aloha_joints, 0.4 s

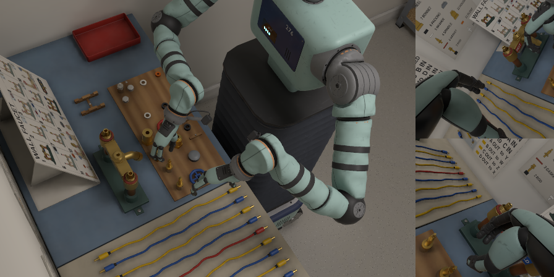R joints 50 17 -58 101 49 -96 90, 442 58 130, 0 9 -100, 95 30 2, 28, tips 13 18 105, 20 58 105, 5 59 105. L joints 22 49 -5 130 89 -114 60, 410 254 245, 0 0 -100, -94 34 0, 81, tips 13 10 103, 18 -89 104, 3 -90 105. Torso joints 343. Base. Camera 813 695 1458, -32 -40 -86, -86 50 9
[0.381, 0.852, -0.079, 2.278, 1.556, -1.986, 1.048, 1.00, 0.013, 0.010, 0.103, 0.018, -0.089, 0.104, 0.003, -0.090, 0.105, 0.869, 0.302, -1.009, 1.759, 0.861, -1.684, 1.570, 0.35, 0.013, 0.018, 0.105, 0.020, 0.058, 0.105, 0.005, 0.059, 0.105, 0.343, 0.000, 0.000, 0.000]

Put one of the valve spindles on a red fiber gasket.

[0.381, 0.852, -0.079, 2.277, 1.555, -1.986, 1.047, 1.00, 0.013, 0.010, 0.103, 0.018, -0.089, 0.104, 0.003, -0.090, 0.105, 0.839, 0.296, -1.075, 1.765, 0.825, -1.707, 1.548, 0.32, 0.012, 0.020, 0.105, 0.020, 0.059, 0.106, 0.005, 0.059, 0.106, 0.343, 0.000, 0.000, 0.000]
